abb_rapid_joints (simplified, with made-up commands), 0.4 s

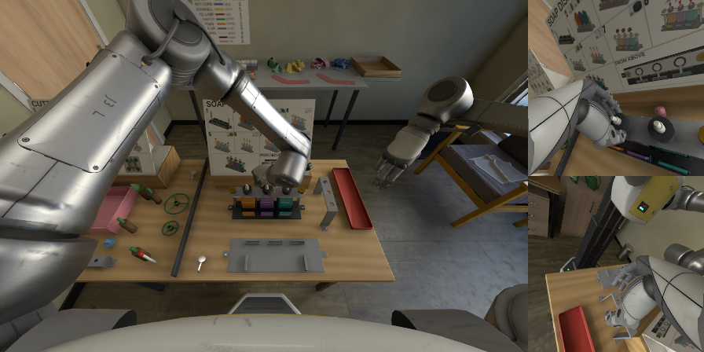R joints 68 86 -80 94 -48 87 66, 465 -370 274, -1 0 -100, -64 77 1, 51, tips 13 17 134, 26 84 135, 7 84 136, -11 43 71. L joints 111 14 -117 98 -101 71 -36, 521 -11 148, 0 1 -100, -80 -60 0, 28, tips 15 -27 134, 25 -72 135, 6 -71 135, -11 -46 60. Torso joints 791. Base. Head 0 50. Camera 131 -4 685, 64 0 -77, 0 -100 0
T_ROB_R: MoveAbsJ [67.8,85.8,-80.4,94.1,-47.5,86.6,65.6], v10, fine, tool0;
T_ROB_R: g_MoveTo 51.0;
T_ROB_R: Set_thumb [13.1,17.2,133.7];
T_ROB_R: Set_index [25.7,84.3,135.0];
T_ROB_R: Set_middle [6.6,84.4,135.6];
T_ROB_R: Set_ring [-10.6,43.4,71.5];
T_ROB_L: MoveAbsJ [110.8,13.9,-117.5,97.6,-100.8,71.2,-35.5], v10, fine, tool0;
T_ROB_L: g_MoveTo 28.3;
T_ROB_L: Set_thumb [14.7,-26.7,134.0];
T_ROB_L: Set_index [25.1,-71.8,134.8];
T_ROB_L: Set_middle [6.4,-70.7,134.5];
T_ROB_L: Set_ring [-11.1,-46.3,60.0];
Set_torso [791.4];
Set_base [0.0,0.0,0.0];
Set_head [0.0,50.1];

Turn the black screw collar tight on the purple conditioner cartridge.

T_ROB_R: MoveAbsJ [67.8,85.8,-80.4,93.9,-47.5,86.7,65.4], v10, fine, tool0;
T_ROB_R: g_MoveTo 51.4;
T_ROB_R: Set_thumb [12.6,17.4,133.7];
T_ROB_R: Set_ring [-10.6,43.1,70.8];
T_ROB_L: MoveAbsJ [114.1,19.7,-121.3,109.8,-125.0,53.1,-50.7], v150, fine, tool0;
T_ROB_L: g_MoveTo 13.3;
T_ROB_L: Set_thumb [14.7,-45.7,129.0];
T_ROB_L: Set_index [24.2,-64.2,132.9];
T_ROB_L: Set_middle [6.5,-65.7,132.5];
T_ROB_L: Set_ring [-11.1,-45.6,60.6];
Set_base [0.0,-0.2,0.0];
Set_head [0.1,50.0];
